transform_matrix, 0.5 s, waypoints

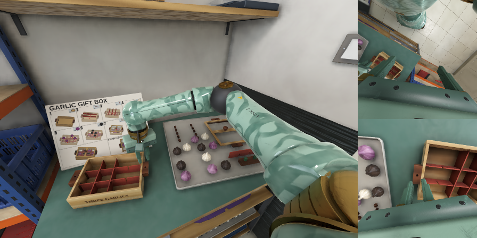R 550 -199 104, -1 1 -100, 18 98 0, 22. L 311 156 417, 0 0 -100, 0 100 0, 110. Base. Head -40 32. Camera 160 -57 534, 65 -55 -53, -65 -76 0
right matrix: -0.983 0.184 -0.014 0.550 0.184 0.983 0.007 -0.199 0.015 0.004 -1.000 0.104; gripper: 0.022
left matrix: -1.000 -0.001 -0.003 0.311 -0.001 1.000 -0.003 0.156 0.003 -0.003 -1.000 0.417; gripper: 0.110
base: 0.000 0.000 0.000
head: -0.701 0.555

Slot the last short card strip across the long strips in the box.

right matrix: -0.947 -0.321 -0.015 0.460 -0.321 0.947 -0.003 -0.374 0.015 0.002 -1.000 0.107; gripper: 0.036
left matrix: -1.000 -0.001 -0.002 0.311 -0.001 1.000 -0.001 0.155 0.002 -0.001 -1.000 0.417
